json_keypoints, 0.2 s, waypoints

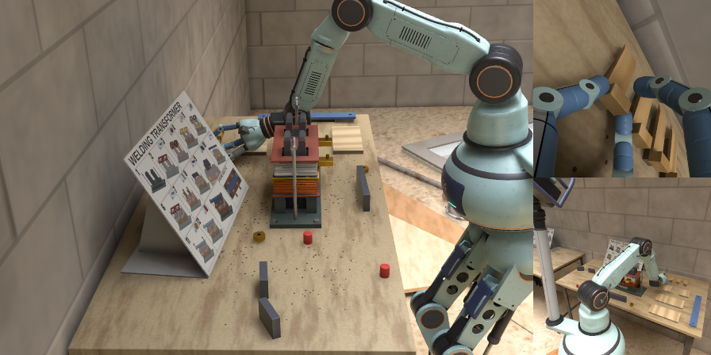R 660 -272 34, 92 -16 -37, 3 -89 46, 30, tips 0 -22 148, 18 10 147, -22 14 148. Base. Camera 688 1558 802, -8 -90 -43, -99 11 -4
{"arm": {"points": [550.3, -253.1, 78.7, 659.4, -250.4, 22.9, 660.9, -294.3, 45.9], "thumb": [0.0, -22.0, 148.1], "index": [17.7, 10.2, 146.8], "middle": [-21.5, 14.2, 148.2]}, "base": [0.0, 0.0, 0.000]}

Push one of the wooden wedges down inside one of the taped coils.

{"arm": {"points": [550.3, -253.0, 78.7, 659.6, -258.4, 27.1, 660.6, -286.3, 41.7], "thumb": [0.0, -14.9, 144.0], "index": [12.6, 7.1, 143.3], "middle": [-12.7, 6.6, 143.1]}, "base": [0.0, 0.1, 0.000]}
